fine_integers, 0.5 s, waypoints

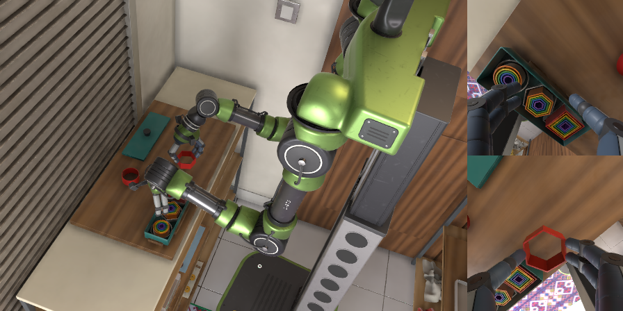R 498 -21 948, -1 -2 -100, -54 -84 2, 56, tips 0 -36 145, 12 36 146, -12 36 147. L 484 185 937, -2 1 -100, 72 -69 -2, 68, tips 0 43 145, 12 -42 147, -12 -42 147. Base. Camera 6 901 2162, 22 -62 -75, -89 -44 11
49793,-2115,94811,29984,-8806,-17,5553,0,-3622,14530,1152,3644,14632,-1151,3636,14659,48371,18493,93680,-28796,-12261,224,6825,0,4333,14530,1151,-4217,14667,-1152,-4188,14702,0,0,0

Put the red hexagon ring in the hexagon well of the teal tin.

46083,11758,95092,30547,-6768,41,4054,0,-2754,14428,1151,2888,14544,-1151,2881,14572,59468,26156,95539,-25273,-18587,30,6910,0,4374,14530,1151,-4303,14667,-1152,-4239,14702,3,0,3
